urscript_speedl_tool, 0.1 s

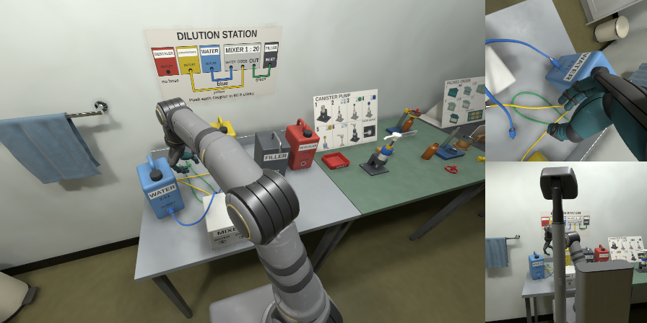R -169 419 463, 41 80 43, -82 53 -21, 31, tips 13 18 104, 20 61 106, 5 61 106. Base. Camera 658, 0 66 76, 100 0 0

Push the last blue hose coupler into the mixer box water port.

speedl(in_tool([0.012, -0.016, -0.005, 0.00, 0.00, 0.00]), a=5)
rq_move(156)
set_thumb([0.000, 0.000, 0.000])
set_index([0.000, 0.000, 0.000])
set_middle([0.000, 0.000, 0.000])
set_base([-0.138, -0.138, 0.01])
